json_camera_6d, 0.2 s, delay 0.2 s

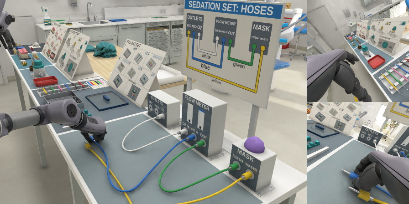R -230 142 1045, -12 77 63, 83 -28 49, 10, tips 15 33 124, 22 60 125, 5 57 125, -11 40 60, -27 38 55. L -705 -268 1353, 18 84 52, 42 41 -81, 96, tips 15 12 123, 26 -105 124, 5 -106 125, -16 -106 122, -40 -102 103. Base. Camera 1430, 0 -92 -39
{"right": {"position": [-0.230, 0.142, 1.045], "rotation": [-0.552, -0.580, 0.598, 0.825, -0.279, 0.491], "gripper": 0.010, "thumb": [0.015, 0.033, 0.124], "index": [0.022, 0.060, 0.125], "middle": [0.005, 0.057, 0.125], "ring": [-0.011, 0.040, 0.060], "little": [-0.027, 0.038, 0.055]}, "left": {"position": [-0.705, -0.268, 1.353], "rotation": [0.892, -0.357, 0.276, 0.416, 0.414, -0.810], "gripper": 0.096, "thumb": [0.015, 0.012, 0.123], "index": [0.026, -0.105, 0.124], "middle": [0.005, -0.106, 0.125], "ring": [-0.016, -0.106, 0.122], "little": [-0.040, -0.102, 0.103]}, "base": [0.000, 0.000, 0.000]}

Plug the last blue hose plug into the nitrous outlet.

{"right": {"position": [-0.230, 0.133, 1.039], "rotation": [-0.538, -0.584, 0.608, 0.835, -0.272, 0.478], "gripper": 0.000, "thumb": [0.016, 0.050, 0.118], "index": [0.021, 0.051, 0.122], "middle": [0.005, 0.046, 0.120], "ring": [-0.011, 0.041, 0.057], "little": [-0.027, 0.039, 0.053]}, "left": {"position": [-0.705, -0.268, 1.352], "rotation": [0.892, -0.357, 0.276, 0.416, 0.414, -0.810], "gripper": 0.096, "thumb": [0.015, 0.012, 0.123], "index": [0.026, -0.105, 0.124], "middle": [0.005, -0.106, 0.125], "ring": [-0.016, -0.106, 0.122], "little": [-0.040, -0.102, 0.103]}, "base": [0.000, 0.000, 0.000]}
